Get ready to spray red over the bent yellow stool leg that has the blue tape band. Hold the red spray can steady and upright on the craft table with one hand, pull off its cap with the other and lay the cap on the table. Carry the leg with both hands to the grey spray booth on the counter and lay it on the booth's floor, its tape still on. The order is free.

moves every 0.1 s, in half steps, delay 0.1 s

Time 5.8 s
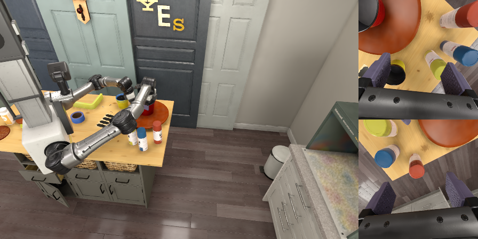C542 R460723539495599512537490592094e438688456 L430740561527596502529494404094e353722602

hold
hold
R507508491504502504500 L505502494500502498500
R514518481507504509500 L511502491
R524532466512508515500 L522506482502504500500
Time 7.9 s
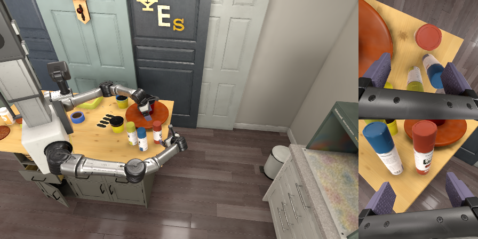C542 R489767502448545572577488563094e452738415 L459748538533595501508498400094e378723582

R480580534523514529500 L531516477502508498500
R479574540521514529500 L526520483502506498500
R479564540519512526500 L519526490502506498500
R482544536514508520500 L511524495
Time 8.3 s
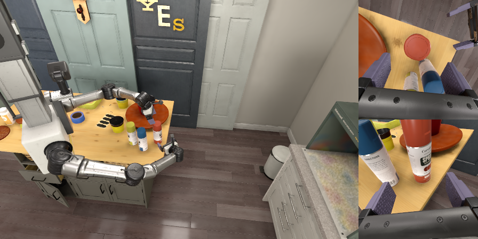C542 R485784509448521583584495554094e448754421 L465751533533594500503499400094e382724576

R487526525509506511500 L506518499500504498500
R494510513506502505500
hold
hold
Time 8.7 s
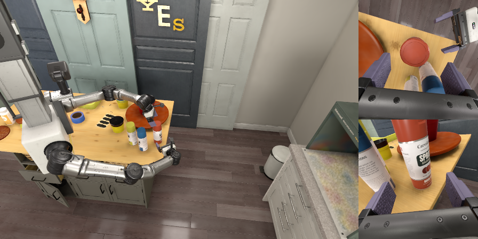C542 R482790515450509586587500550094e444761427 L467755532534594500500500400094e383726575

hold
R488498517500500500492 L504514504500500500492
R476494537 L507530509
R461496564 L513550510
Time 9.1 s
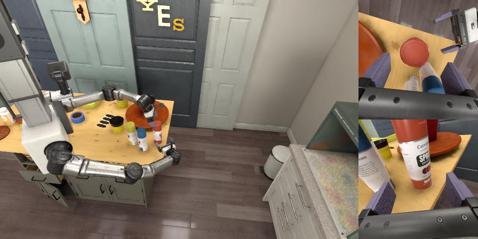C542 R482790516450509586586500550094e444761428 L468756533535594500500500400094e383727575

R453498579e496502532 L517558506
R453502579 L520558502
R460504570500500500460 L518548500500500500460
R474504547500502500460 L512532499500500500460
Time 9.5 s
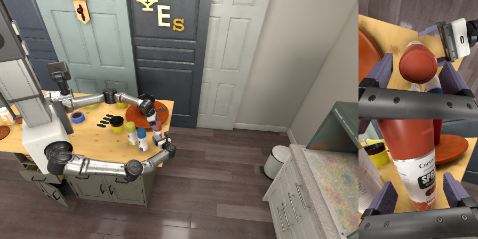C542 R472790531450509586586500551086e443762434 L471767534534594500500500400086e384733573

R485502528500502500460 L506520501500500498460
R493502511500500500460 L504510500500500498460
R493502507500498500490 L500506496500500500490
R493502505500498500490 L500506496500500500490
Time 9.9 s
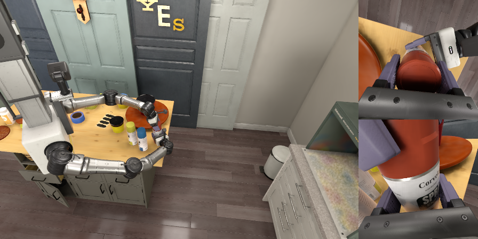C542 R469790538451508587587500550065e441763438 L473772535535594500500500400063e384735572

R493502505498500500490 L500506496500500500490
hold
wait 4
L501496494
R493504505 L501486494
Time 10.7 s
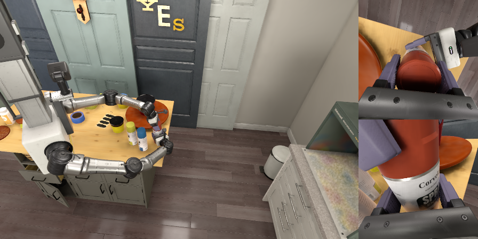C542 R469790538451508587587500549065e441763438 L473772535534594500500500400062e384735572

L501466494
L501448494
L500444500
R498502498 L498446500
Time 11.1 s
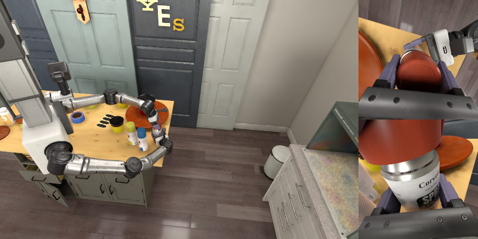C542 R469790539450509586587500550065e441763438 L473766534534594500500500400063e385732572

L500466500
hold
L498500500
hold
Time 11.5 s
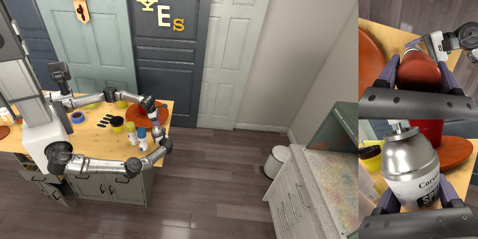C542 R468790539450509586587500550065e441763438 L473758534534594500500500400063e385727571

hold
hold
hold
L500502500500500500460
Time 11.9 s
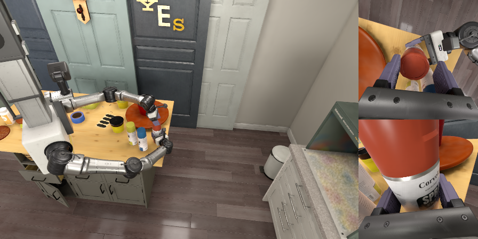C542 R468790538450508586587500550065e441763438 L473758534534594500500500400057e385727572

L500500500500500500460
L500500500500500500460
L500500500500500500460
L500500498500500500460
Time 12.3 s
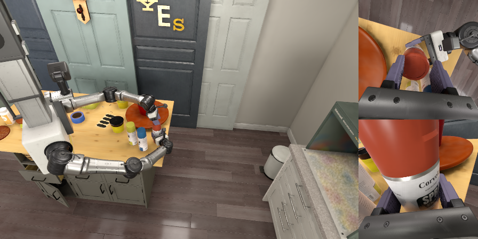C542 R468790538450509586587500550065e441763438 L473758534534594500500500400044e385727572

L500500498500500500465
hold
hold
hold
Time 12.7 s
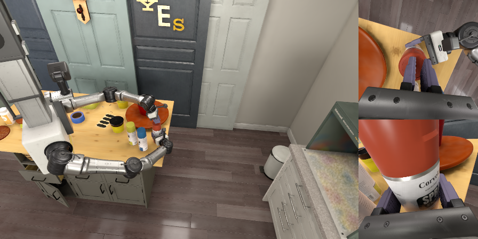C542 R468790538450509586587500550065e441763438 L473758534534594500500500400008e385727572

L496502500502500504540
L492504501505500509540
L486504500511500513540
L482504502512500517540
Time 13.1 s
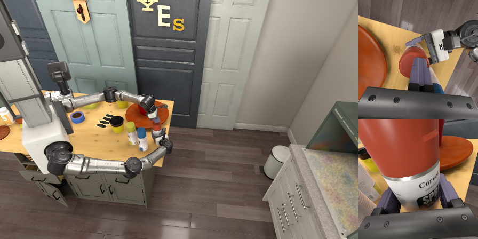C542 R468790538450508586587500550065e441763438 L472758534532595502500502400000e386727571

L486502500510500517540
L490502499507500513540
L494502499505500507540
L498504502502500502540
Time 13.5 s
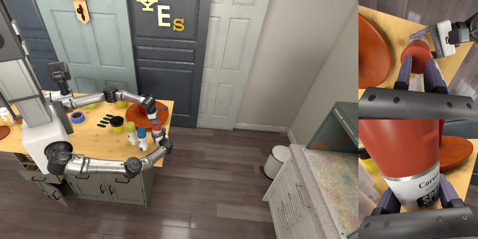C542 R468790538450508586587500550065e441763438 L469759534522597508500509400025e388725568

L502516500500500500540
L506534503500500500540
L510552503
L511558505500500500460
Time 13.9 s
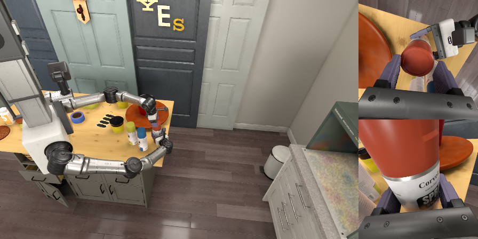C542 R468790538450508586587500550065e441763438 L469763535520597510499510401066e388726567

L510546503500500500460
L506528503500500500460
L502512500500500498460
L500504500500500498460
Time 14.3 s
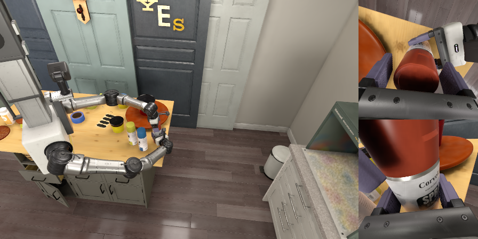C542 R468790538450509586587500550065e441763438 L471771536520598510499510401088e388731566

L500500500500500500460
L500500500500500500460
L498500500500500500460
L498500500500500500490
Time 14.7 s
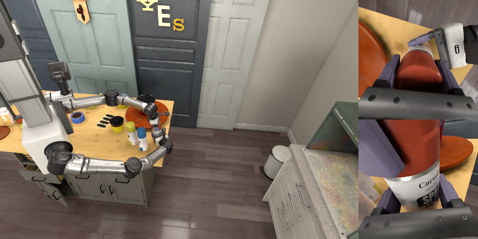C542 R468790538450509586587500550065e441763438 L472772536520597510499510401063e388731566

L500500500500500500490
L500500500500500500490
hold
hold
L500486500
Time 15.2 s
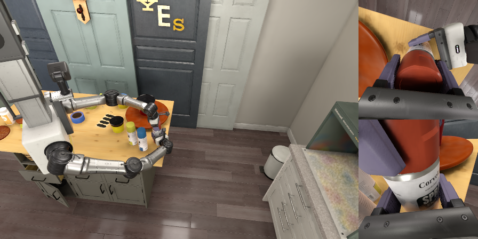C542 R468790538450508586587500550065e441763438 L472772536521597510499510401062e388731566

L500468498498500498500
L502452496493500491500
L505446494488500485500
L505450494486500480500
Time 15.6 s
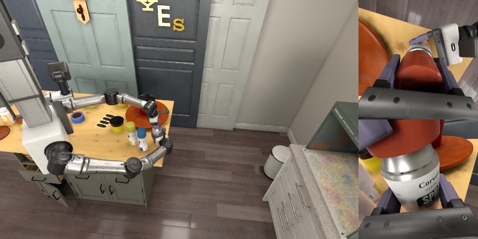C542 R468790538450508586587500550065e441763438 L472767535523597508500508400062e388729567

L505462494488500483500
L502480496493500489500
hold
hold
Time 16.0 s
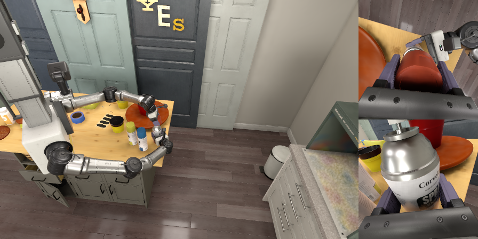C542 R468790538450508586587500550065e441763438 L473759534534594501500501400062e385727572

hold
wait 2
L498502498
hold
hold
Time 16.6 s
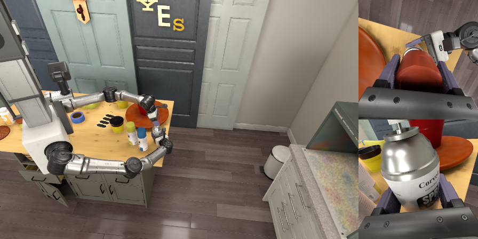C542 R468790538450508586587500550065e441763438 L473759534535594500500500400062e385727572

hold
L491486493500502502500
L479470486500506502500
L459458473500508502500
L440458463500510502500
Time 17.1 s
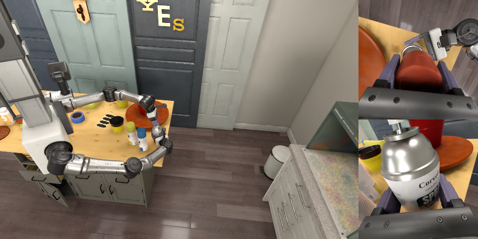C542 R468790538450508586587500550065e441763438 L471756533534594500498500400062e385726573

L425472451500512504500
L414486444500514504500
L408496439502512504500
L406500439502512504500
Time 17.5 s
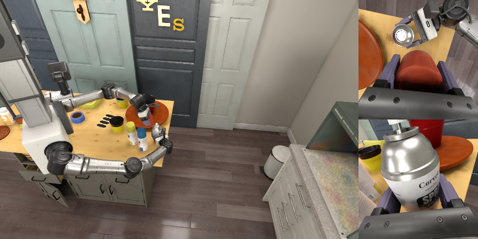C542 R468790538450508586587500550065e441763438 L456749523532595497490500401062e381724577

L406502439500514504500
L406502439500514504500
L408504439499512506500
L412510442501512506500
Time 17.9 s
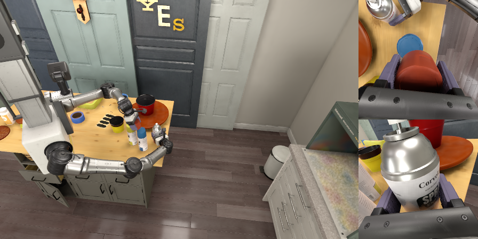C542 R468790538450508586587500550065e441763438 L437749511530595495481501402062e379725580

L421530449502514504500
L436554457500514504500
L453580469500514504500
L470596480500512504500
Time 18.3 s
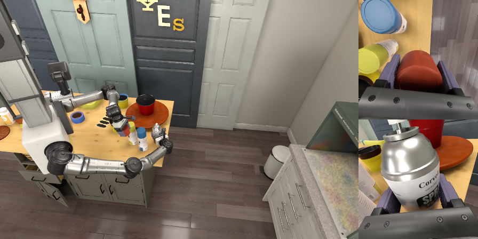C542 R468790538450509586587500550065e441763438 L420755500527596493471501404062e380728578

L483606490500512504500
L493608495502514504500
L496610498502514502500
L498608500500512502500
